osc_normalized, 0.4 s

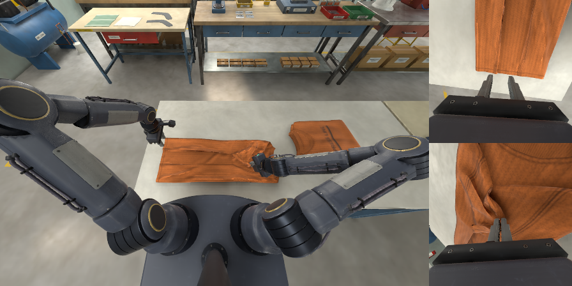R 370 -210 832, 42 27 -87, -74 -45 -50, 4. L 445 266 953, 9 0 -100, -100 0 -9, 34. Base. Head 0 58. Camera 41 -1 1579, 53 0 -85, 0 -100 0

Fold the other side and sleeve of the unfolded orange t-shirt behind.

[0.001, -0.001, 0.002, -0.002, -0.003, -0.001, 0.67, 0.000, 0.000, 0.000, 0.000, 0.000, 0.000, 0.38, 0.000, 0.000, 0.000, 0.000, 0.000]
